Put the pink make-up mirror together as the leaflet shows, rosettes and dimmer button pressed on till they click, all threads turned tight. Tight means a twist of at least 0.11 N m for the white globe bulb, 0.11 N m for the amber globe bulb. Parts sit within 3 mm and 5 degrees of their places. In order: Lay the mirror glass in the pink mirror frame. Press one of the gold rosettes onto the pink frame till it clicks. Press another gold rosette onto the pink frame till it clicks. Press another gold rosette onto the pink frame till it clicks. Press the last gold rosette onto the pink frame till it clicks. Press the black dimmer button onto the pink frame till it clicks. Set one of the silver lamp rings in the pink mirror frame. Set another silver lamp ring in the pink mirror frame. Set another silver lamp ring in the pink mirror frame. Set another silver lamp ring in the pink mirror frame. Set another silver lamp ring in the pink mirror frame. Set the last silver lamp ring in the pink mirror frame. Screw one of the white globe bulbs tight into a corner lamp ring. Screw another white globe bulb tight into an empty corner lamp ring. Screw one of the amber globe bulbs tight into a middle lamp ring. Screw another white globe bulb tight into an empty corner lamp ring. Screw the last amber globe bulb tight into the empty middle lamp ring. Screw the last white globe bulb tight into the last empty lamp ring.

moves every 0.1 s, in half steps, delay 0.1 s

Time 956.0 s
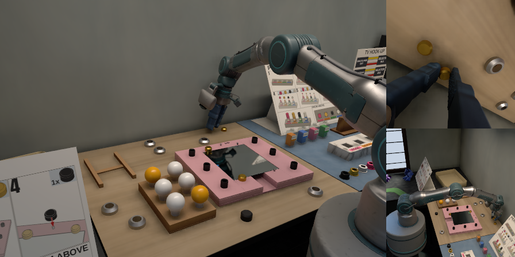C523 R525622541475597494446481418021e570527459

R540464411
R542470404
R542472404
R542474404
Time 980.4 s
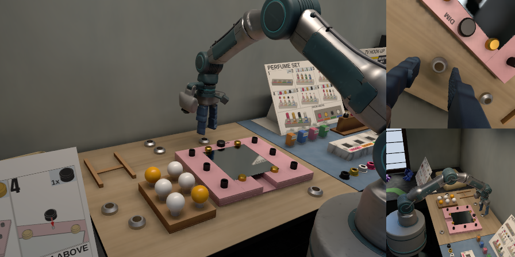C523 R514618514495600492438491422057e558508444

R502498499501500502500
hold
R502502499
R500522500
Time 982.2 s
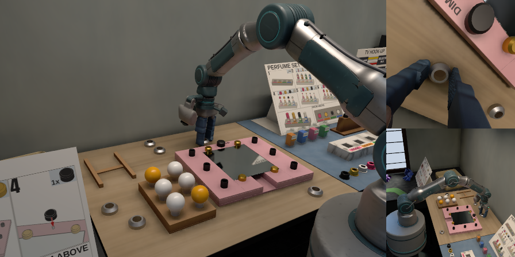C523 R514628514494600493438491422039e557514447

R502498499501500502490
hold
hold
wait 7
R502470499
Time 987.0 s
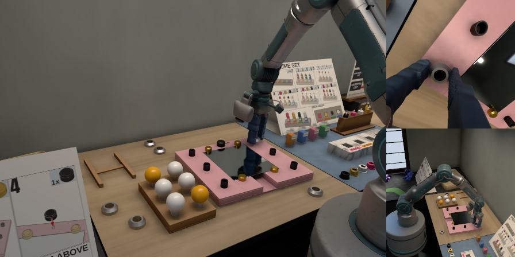C523 R559621503494599492437490423039e581490441

R500502497502500499508
R497500497
hold
hold
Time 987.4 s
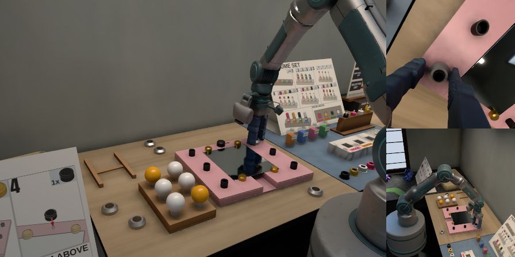C523 R559621503494600493437491423048e581491441

hold
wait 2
R500468497
R493442498501500502509
R465440499
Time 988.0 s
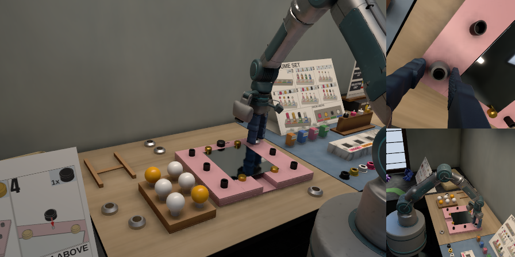C523 R559616503494600493437491423048e582488438

R433464499
R405484499500500503500
R392492500
R388496498503498503500
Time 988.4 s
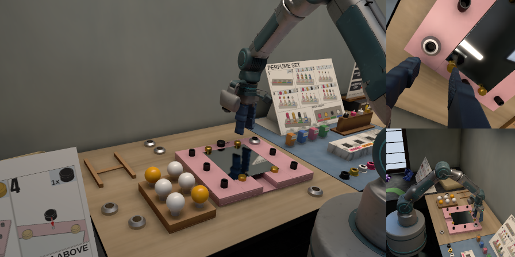C523 R542611503493600493437490423057e574489436

R387498500503498503500
R387498499504500505500
R388498500
R388496500502500506500
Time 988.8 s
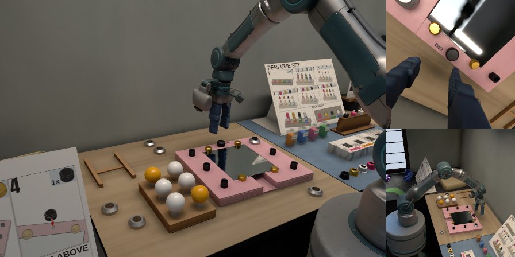C523 R518611504492600495437491423057e563494436

R388498500502498506500
R388496501
R389498499503498503500
R389498501504500505500
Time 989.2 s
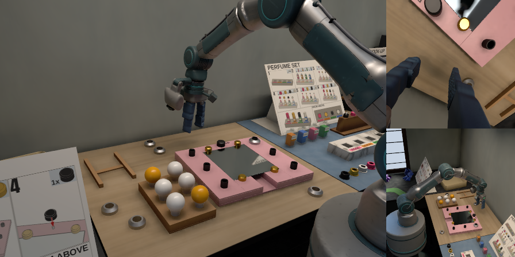C523 R495611504490599496438491422057e551504437

R389498501
R389496501502500506500
R392498499
R411510499
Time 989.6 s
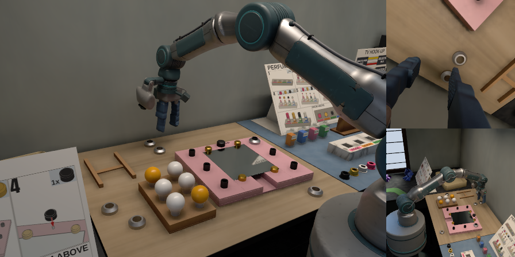C523 R469611505488599498438491422057e540518437

R435522500503500503500
R464532501
R490530500
R502520499
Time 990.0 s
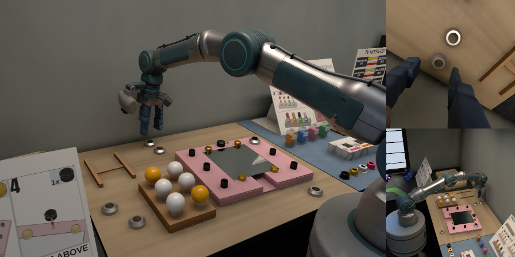C523 R463618505487599499438491422057e535530438

hold
hold
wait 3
R504496499
R507496499
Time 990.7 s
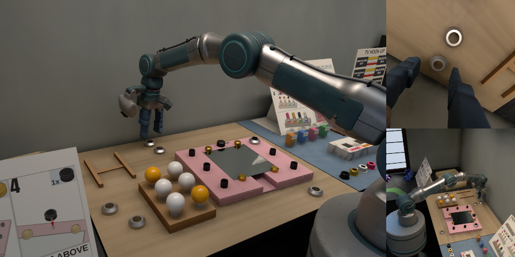C523 R463618505486599499438491422057e535530438

hold
hold
hold
R503520500
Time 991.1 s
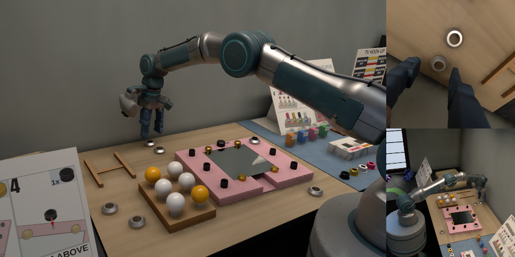C523 R463618505486599499438491422057e535529438

R503542503
R503552503
R501538502
R503518497
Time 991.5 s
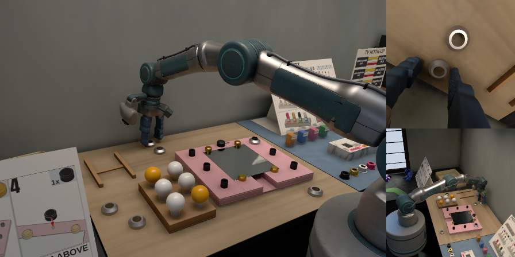C523 R463627506487599499439491422057e534536439

hold
hold
hold
R502496499500500500460
R503496497500500500460
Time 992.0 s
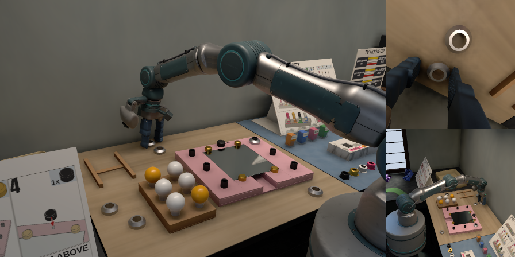C523 R463628506486599499438491422056e534536439

R503498497500500500460
R503498497500500500460
hold
hold
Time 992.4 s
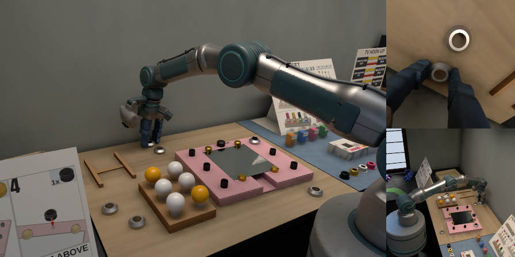C523 R463628506487599499438491422040e534536439

R506470495
R514446491501496502500
R537438472501492502500
R565456450500486500500
